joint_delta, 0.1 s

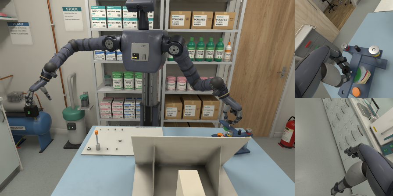R joints -4 86 -17 101 -131 43 -123, 475 -541 185, 0 0 -100, 91 -42 0, 96, tips 15 -12 123, 21 106 124, 4 106 125, -13 107 122, -28 104 102. L joints -26 24 43 120 7 -88 53, 265 591 151, 2 0 -100, -20 -98 -1, 18, tips 15 -29 124, 24 -62 125, 6 -62 125, -10 -42 56, -22 -42 51. Torso joints 921. Base. Camera 1217 436 615, -88 -30 -37, -33 94 1

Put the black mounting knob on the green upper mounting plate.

R500500500500500501500500t500500500 L499494497498494512503485t500489497i499506498m500505498r500501501l501501501 B500500500
